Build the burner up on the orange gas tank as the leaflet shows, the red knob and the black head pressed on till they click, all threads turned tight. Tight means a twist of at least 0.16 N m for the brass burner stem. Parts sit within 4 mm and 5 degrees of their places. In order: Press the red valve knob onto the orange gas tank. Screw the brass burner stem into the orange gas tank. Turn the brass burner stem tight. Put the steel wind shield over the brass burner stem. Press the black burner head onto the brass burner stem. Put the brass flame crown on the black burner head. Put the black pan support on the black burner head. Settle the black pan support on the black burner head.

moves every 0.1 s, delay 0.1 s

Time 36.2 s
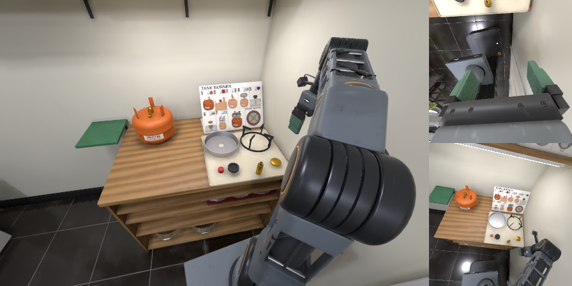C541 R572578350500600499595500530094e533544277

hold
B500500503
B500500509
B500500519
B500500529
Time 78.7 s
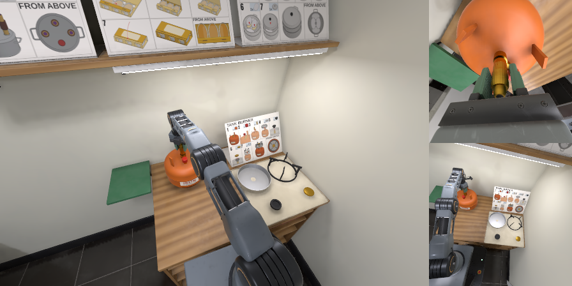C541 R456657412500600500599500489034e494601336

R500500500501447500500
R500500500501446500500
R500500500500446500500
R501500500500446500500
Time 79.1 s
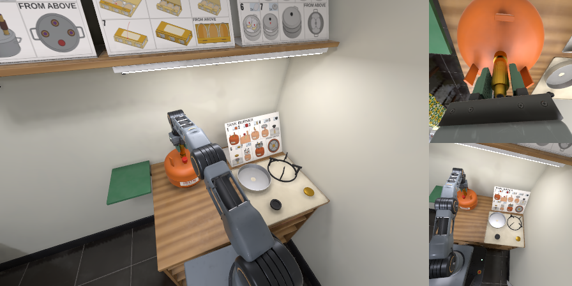C541 R456657412500600500577500564034e494600336

R501500500500446500500
R500499500501446500500
R500500500501447500500
R500500500501447500500
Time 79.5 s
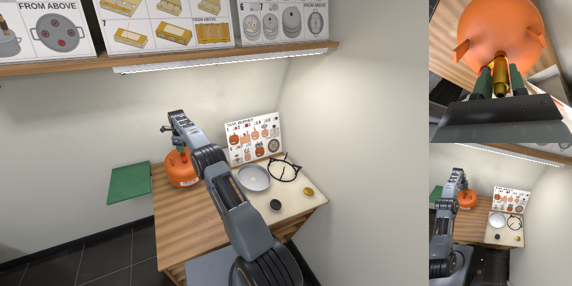C541 R456657412500600500507500600034e494600337

R500500500500447499500
R500500500500446499500
R500500500500446500500
R500500500501446500500
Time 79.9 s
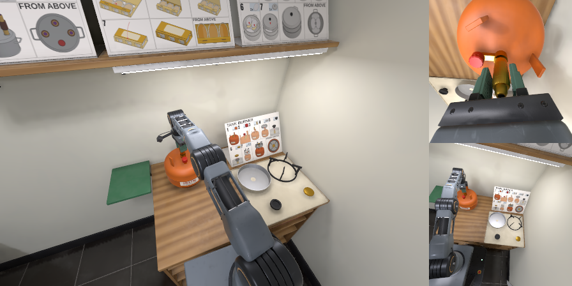C541 R456657412501600500433501575034e494601337

R500500500501446500500
R500500500500447500500
R500500500500458500500
R500500500500480500500
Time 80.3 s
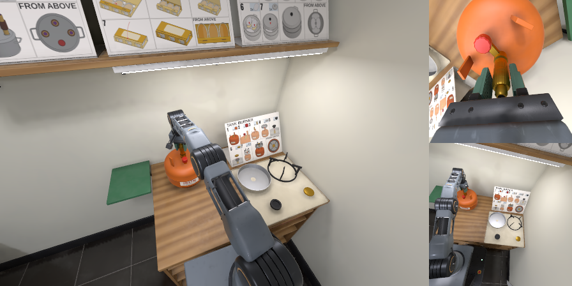C541 R456657412500600500400500504034e494600336

R500499500500495500500
hold
R500500500500500500482
hold
hold
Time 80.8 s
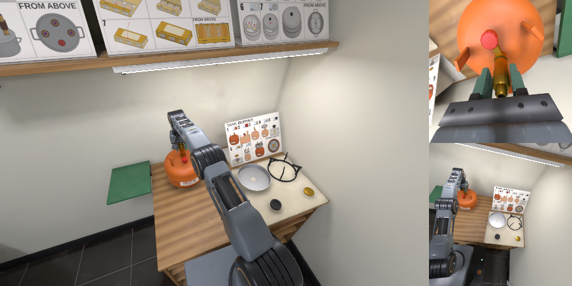C541 R456657412500600500401500486034e494600336

hold
hold
hold
R501500500500512500500
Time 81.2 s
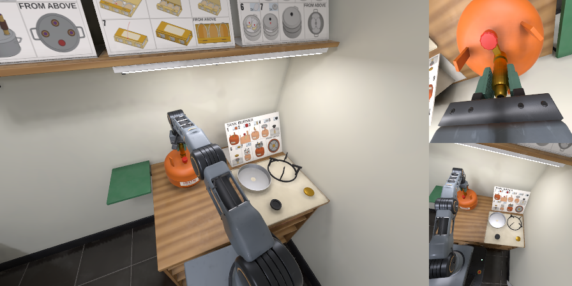C541 R456657412500600500401500486027e494600336

R501500500500534500500
R501500500500549500500
R501500500500553500500
R501500500500554500500
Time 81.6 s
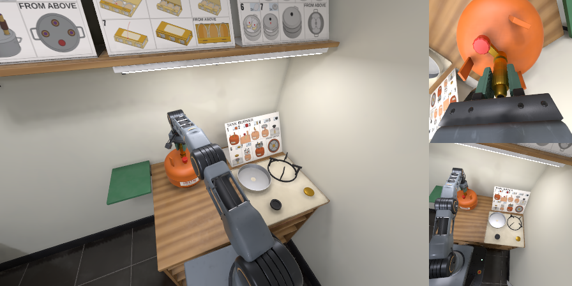C541 R456657412500600500404500527027e494600336

R501500500500554501500
R501500500499555501500
R501500500499555501500
R501500500500554501500
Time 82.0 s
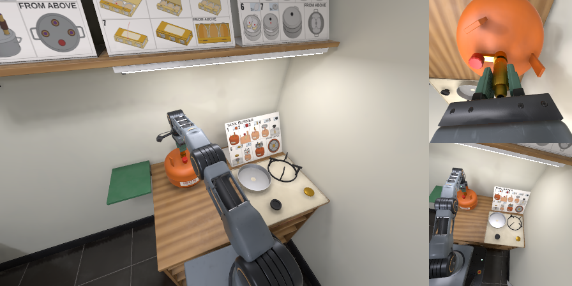C541 R456657412501600500452500588027e494600336

R501500500500554501500
R501500500500554501500
R502500500500555501500
R502500500500555501500
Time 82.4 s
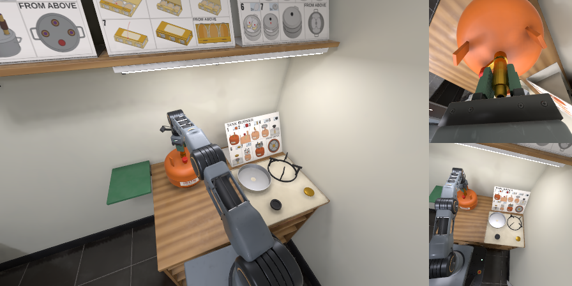C541 R456657412501600500530500595027e494601336

R501500499500554501500
R501500499500554501500
R501500499499554501500
R501500499499554501500
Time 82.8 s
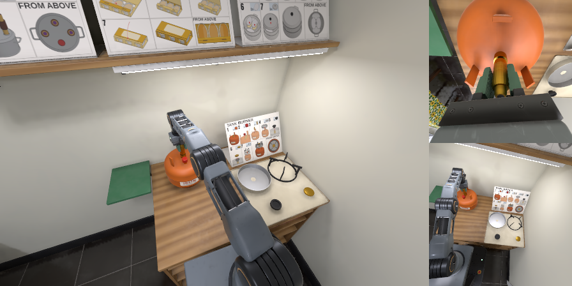C541 R456657412501600500590499544027e494601336

R501500499500554501500
R501500499500553501500
R501500499500554501500
R501500499500555501500
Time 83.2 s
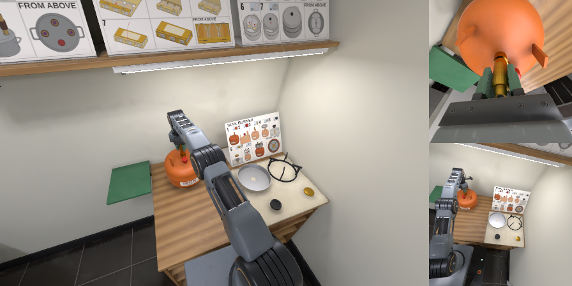C541 R456658412501600500595499467027e494601336

R501500499500554501500
R501500499500554501500
R500500499500554501500
R500500500500554501500
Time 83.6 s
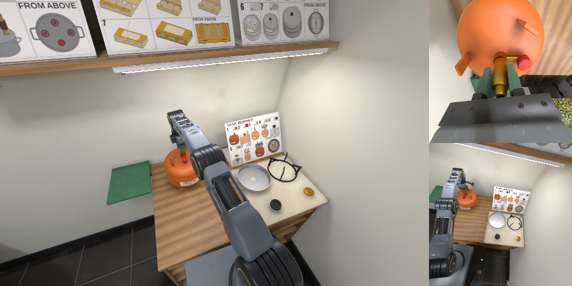C541 R456658412501600500542499409027e494601336

R500500500500554501500
R500500500500554501500
R500500500500554501500
R500500500501542501500
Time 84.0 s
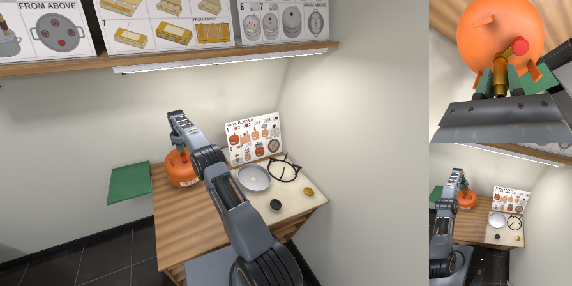C541 R456658412501600500464500407027e494601337

R500500500501520501500
hold
hold
R500500500500500501510
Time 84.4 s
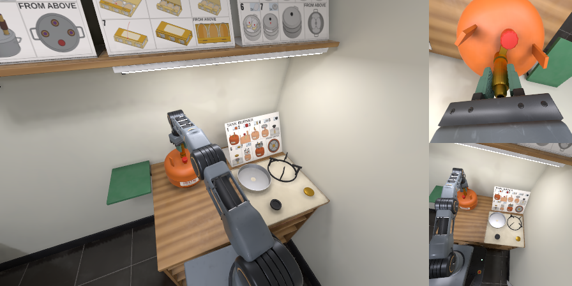C541 R456658412501600500432500427027e494601336

R500500500500500501507
hold
hold
hold
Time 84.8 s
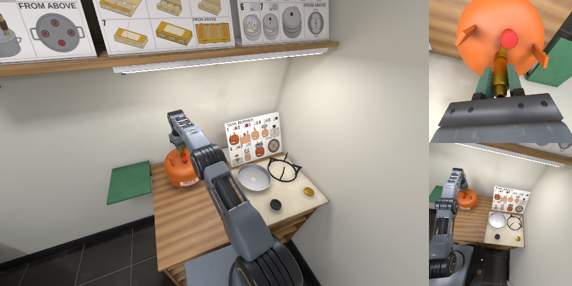C541 R456658412500600500431500427027e494601336

hold
R500500501501496500500
R500499500501478500500
R500499500500458500500
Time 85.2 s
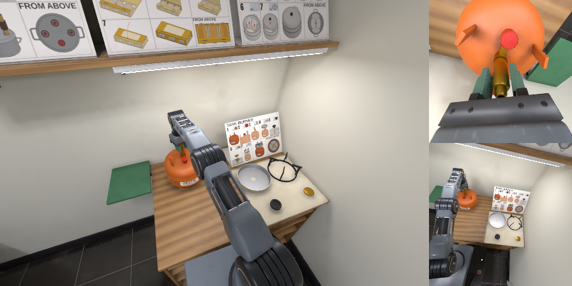C541 R456658412500600500433500426034e494600336

R500500500500448500500
R500501500500447500500
R500500500501446500500
R500500500501446500500
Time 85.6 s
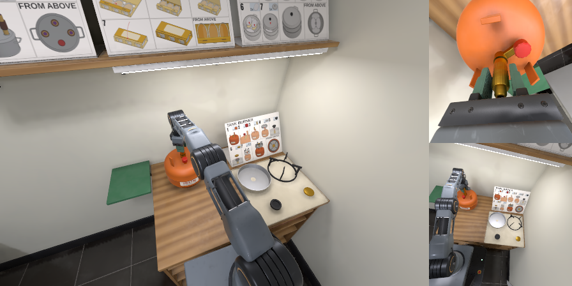C541 R456658412500600500496500400034e494600336

R500499500500446500500
R500500500500447499500
R501500500500447500500
R500500500500446500500
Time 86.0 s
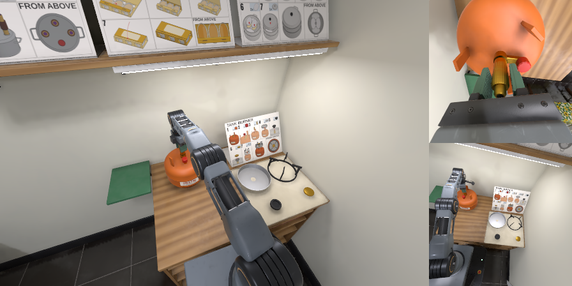C541 R456658412500600500569500428034e494601337

R500500500501446500500
R500500500501446500500
R500500500500446500500
R501500500500447500500
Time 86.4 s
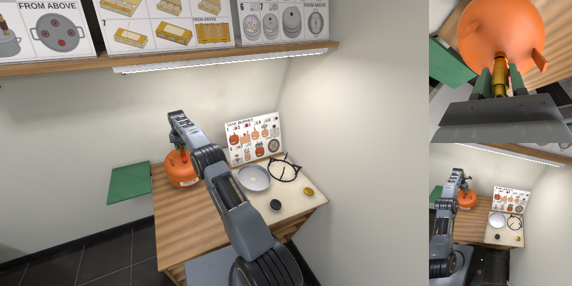C541 R456658412500600500600500500034e494600336

R501500500501446500500
R500499500501446500500
R500500500500447499500
R500501500500447499500
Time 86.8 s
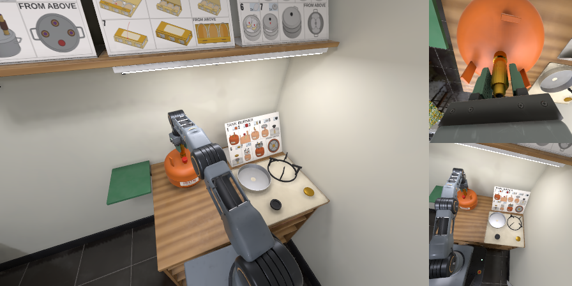C541 R456657412499600500570500572034e494600337

R500500500501446500500
R500499499501446500500
R500500500500446500500
R500500500500447500500
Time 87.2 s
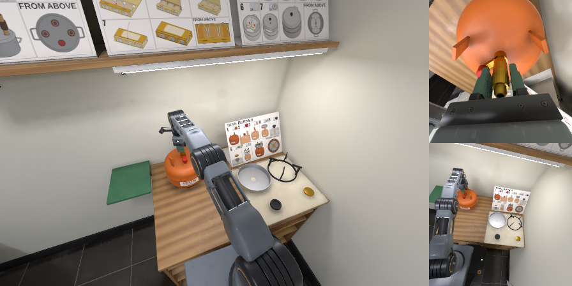C541 R456658412500600500497500600034e494600336

R500500500500446500500
R500500500501446500500
R500500500501446500500
R500500500501446500500
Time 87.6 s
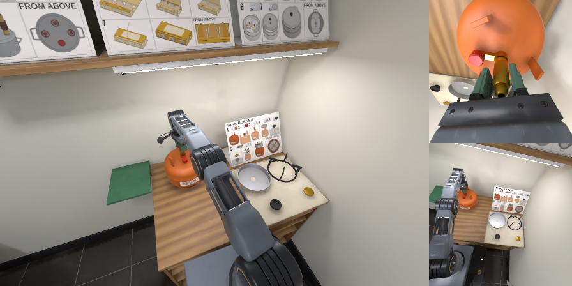C541 R456658412500600500427500568034e494601337

R500499500500447500500
R500500500500450500500
R500500500500468500500
hold
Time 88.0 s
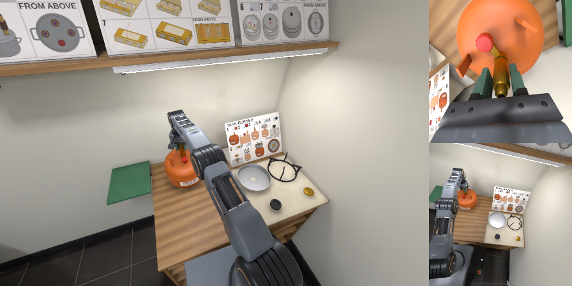C541 R456658412500600500400500496034e494600336

hold
R500500500500500500482
hold
hold
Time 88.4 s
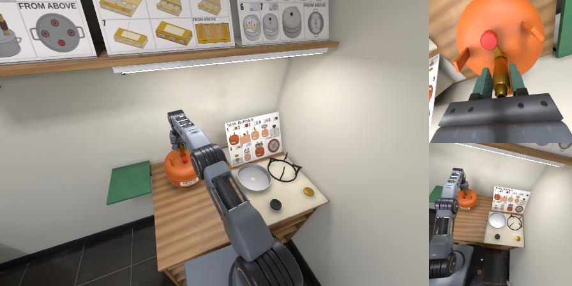C541 R456658412500600500401500486034e494600337

hold
R501500501500504500500
R501500501500523500500
R501500500500542500500
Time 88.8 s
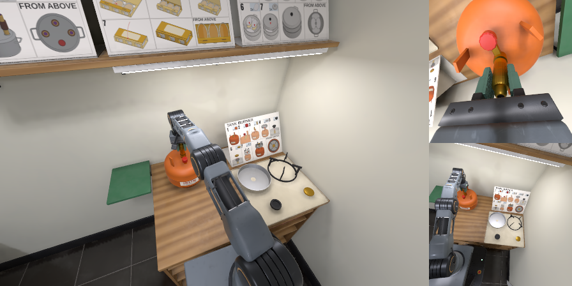C541 R456658412500600500400500492028e494601337

R501500500500552500500
R501500500500555500500
R501500500500555500500
R501500500499554500500
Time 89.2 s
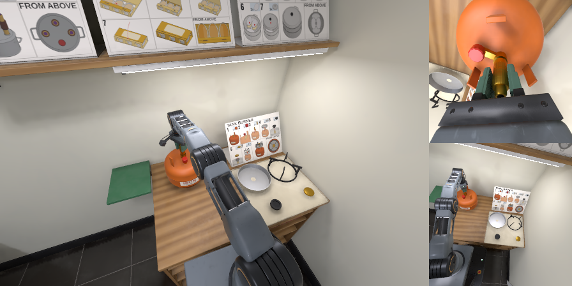C541 R456658412500600500422500563028e494600336

R501500500499554500500
R501500500499554500500
R502500500499555501500
R502500500499555501500
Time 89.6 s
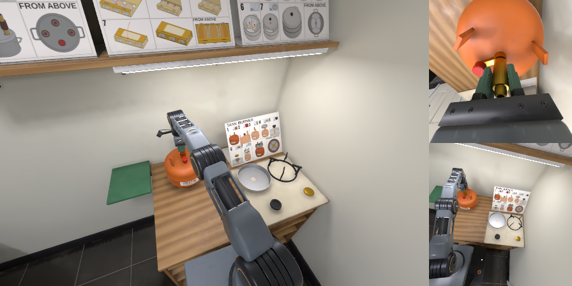C541 R455658412501600500490500600028e494601337

R502500500499554501500
R502500499499554501500
R502500499499555501500
R501500499499554501500
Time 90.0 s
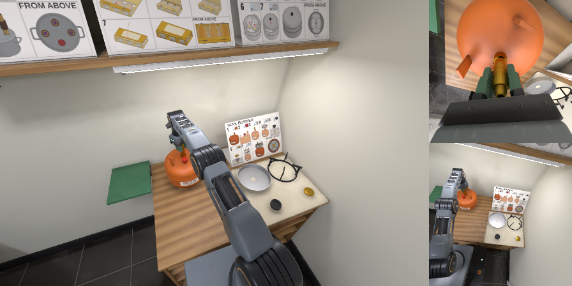C541 R456658412501600500565499576028e494601336

R501500499499554501500
R501500499499555501500
R501500499499554501500
R501500499500554501500
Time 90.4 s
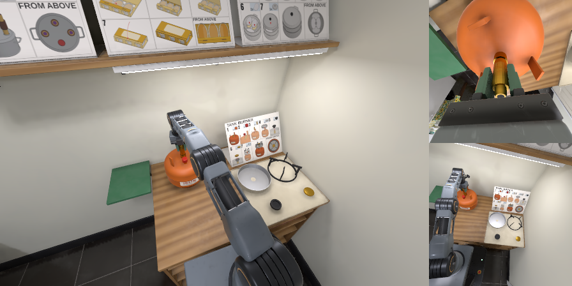C541 R456658412501600500600499506028e494601336

R501500499500554501500
R501500499500554502500
R501500499500554502500
R501500499500555501500
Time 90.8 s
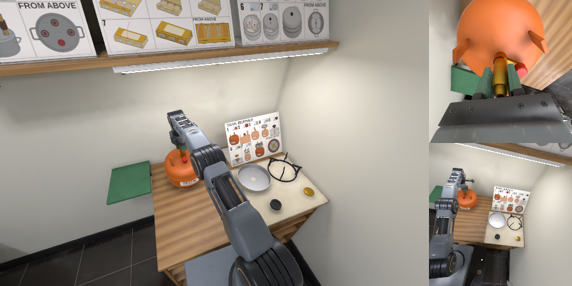C541 R456658412501600500574499433028e494601336

R500500499500554501500
R500500500500554501500
R500500500500554501500
R500500500500555501500
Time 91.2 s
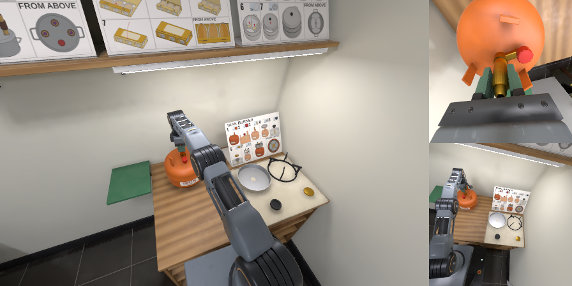C541 R456658412501600500503500400028e494601337

R500500500500554501500
R500500500500550501500
R500500500501531501500
R500500500501511501500
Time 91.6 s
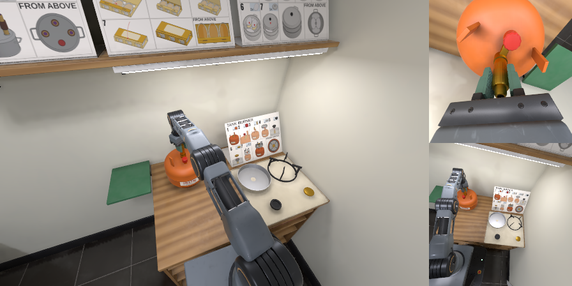C541 R456658412501600500435500424028e494601337

hold
hold
R500500500500500501510
R500500500500500501507
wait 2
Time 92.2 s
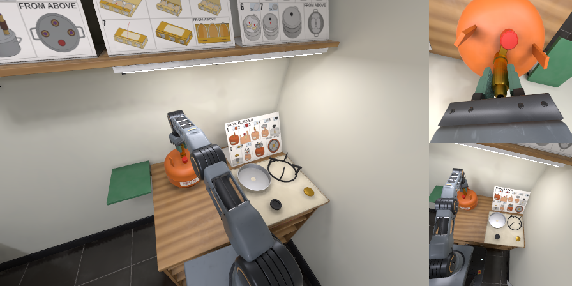C541 R456658412501600500431500427031e494601337

R500500501500496500500
R500500501501477500500
R500500500501458500500
R500499499500448500500
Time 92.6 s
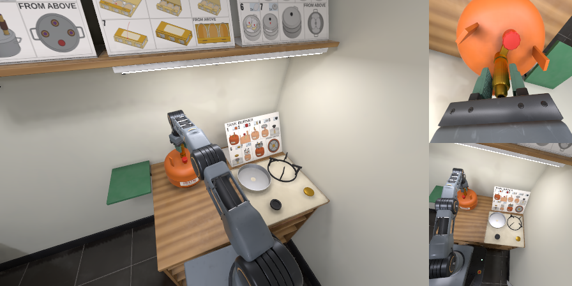C541 R456658412500600500442500418035e494601336

R500499500500446500500
R500500500500446500500
R500500500500446500500
R500500500500446500500
